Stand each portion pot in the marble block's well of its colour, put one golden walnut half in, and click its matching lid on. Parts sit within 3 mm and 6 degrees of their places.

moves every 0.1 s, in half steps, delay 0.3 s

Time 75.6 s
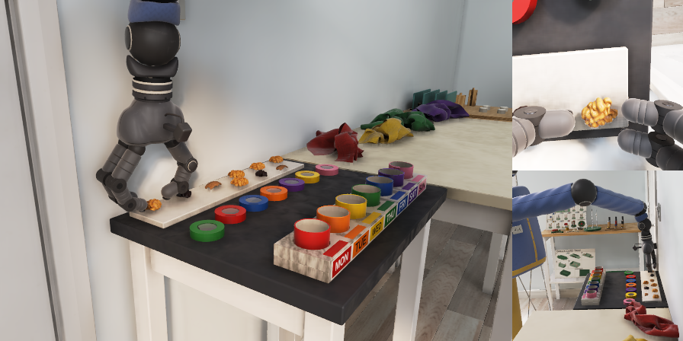C517 R457568415491599508430500429038t500469658i515530660m485530660e564448432

Rt500508500i500492500m500492500
Rt500512500i500488500m500488500
Ri500489501m500488500
Rt500508500i500490501m500495500
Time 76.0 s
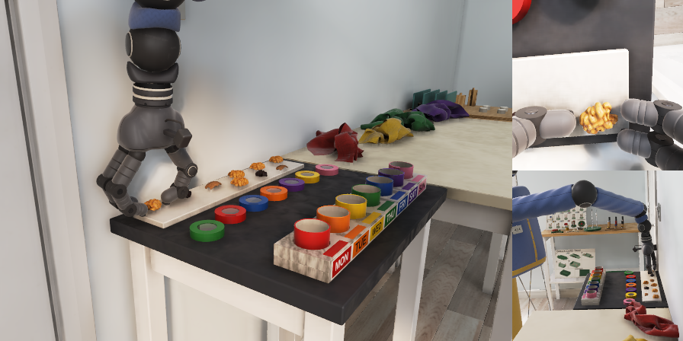C517 R457569415491599508430499429037t500469659i515529660m485529660e564449433

Rt500495500i500501501m500499500
Rt500497498i500501499m500498498
Rm500497498
Rt500503498i500498500m500495498
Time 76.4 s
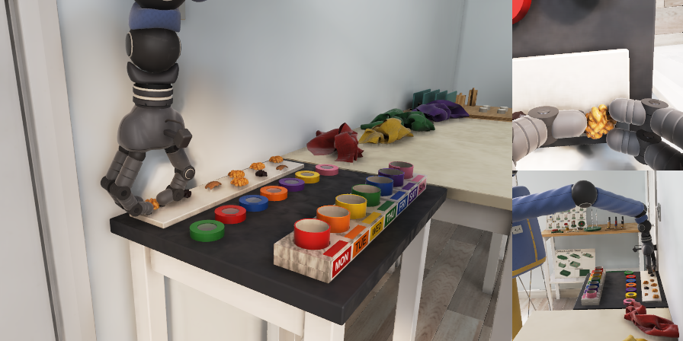C517 R457569415491599508430500429016t500479660i515517660m485520661e564449433

Rt500504499i500497500m500495499
Rt500503500m500497500
Rm500497499
Rm500496499
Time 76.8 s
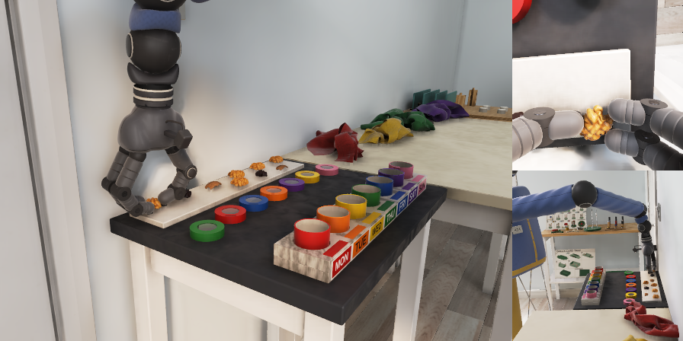C517 R457569415491599508430500429018t500477657i515517659m485517660e564449433

Rt500503499
R503486496i500499501
R506462495m500496498
R523444484499500498500t500504499m500495498
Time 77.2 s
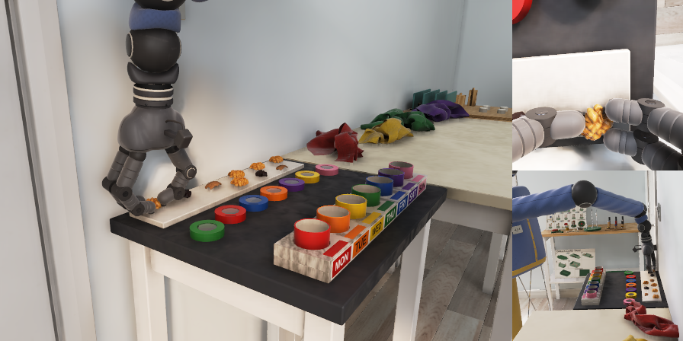C517 R457569415491599508430500429016t500477658i515516658m485516660e564449433

R548436467i500498500e528456515
R570446453498500496500e540456525
R585468446e540474531
R587486442496500497500e538482530
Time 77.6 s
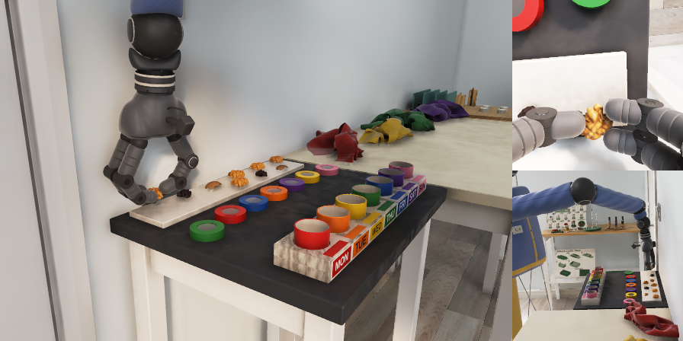C517 R461561413492599508430500429015t500478658i515516660m485516661e569441435

R587496442495500496500e532462515
R591498440e530462511
R592498438497500495500e530484519
R590498439495500496500e529496521
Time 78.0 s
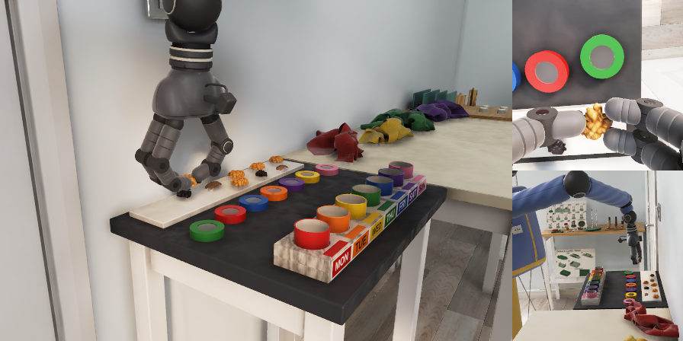C517 R479554401492599507430500429015t500478659i515515660m485516661e578433441

R590500439495500496500e527500522
R589500441495500496500e523502520
R586500440e519502515
R575502449497500495500e513504512
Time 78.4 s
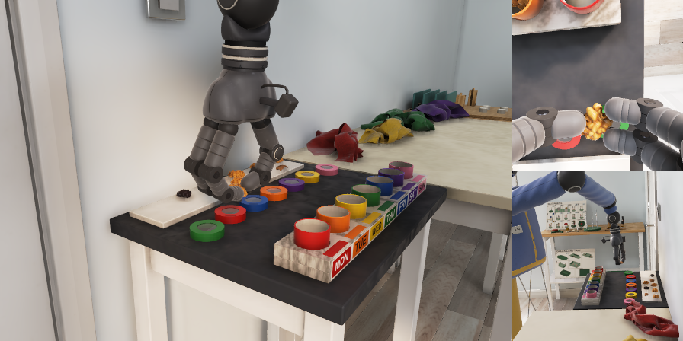C517 R499554389494600506430500429015t500478659i515515660m485516661e585430445

R554508461e507506510
R532508475
R512504489
hold
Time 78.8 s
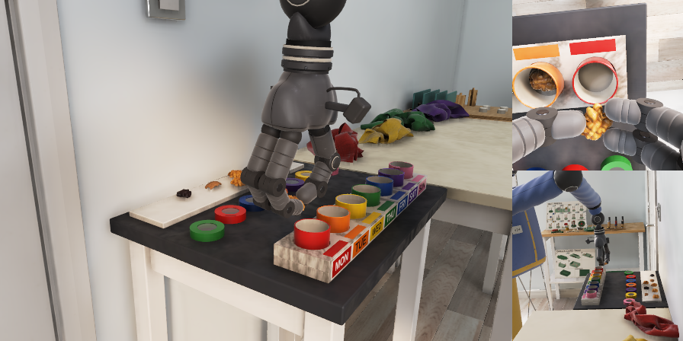C517 R517555378496600504430500429015t500478659i515515660m485516661e588429447

hold
R502508495
R505514493t500503499m500496498
R504510494t500501500i500499500m500499500
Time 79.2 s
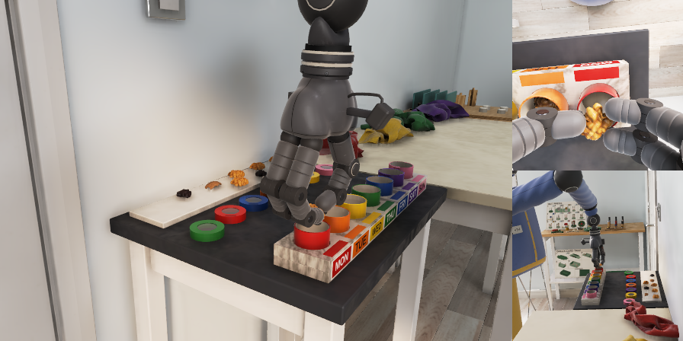C517 R520556376497600504430500429015t500478659i515515660m485516661e588430447

Rt500499500i500501500m500501500
Rt500498500i500502500m500502500
Rt500496500i500504500m500504500
Rt500495500i500505500m500505500
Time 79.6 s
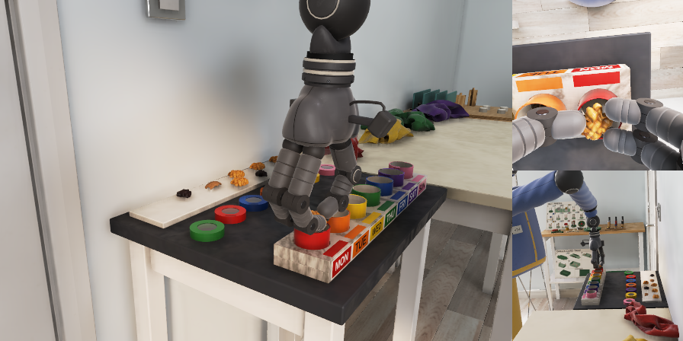C517 R520558375497600503430500429016t500478659i515515660m485517661e587431447

Rt500491501i500512500m500512499
Rt500494500m500510499
Rt500497500
Rt500500499
